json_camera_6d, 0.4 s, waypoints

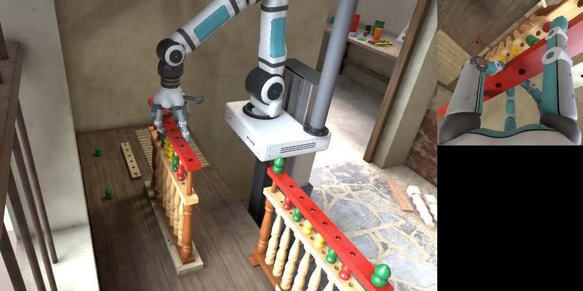R -163 -61 1173, -9 85 52, -92 13 -37, 38, tips 0 -29 146, 96 -33 142, 14 22 146, -15 22 145, -90 -31 144. Base. Camera 1004, 7 -85 -52
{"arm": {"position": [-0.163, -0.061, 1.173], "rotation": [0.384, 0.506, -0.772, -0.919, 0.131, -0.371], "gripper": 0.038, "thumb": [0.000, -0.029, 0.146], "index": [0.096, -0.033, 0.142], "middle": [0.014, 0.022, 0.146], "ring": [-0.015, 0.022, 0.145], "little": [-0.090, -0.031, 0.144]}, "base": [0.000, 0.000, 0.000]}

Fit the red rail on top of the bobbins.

{"arm": {"position": [-0.165, -0.053, 1.181], "rotation": [0.384, 0.506, -0.772, -0.919, 0.132, -0.371], "gripper": 0.023, "thumb": [0.000, 0.005, 0.124], "index": [0.100, -0.032, 0.140], "middle": [0.019, -0.008, 0.133], "ring": [-0.021, -0.005, 0.134], "little": [-0.089, -0.029, 0.145]}, "base": [0.000, 0.000, 0.000]}
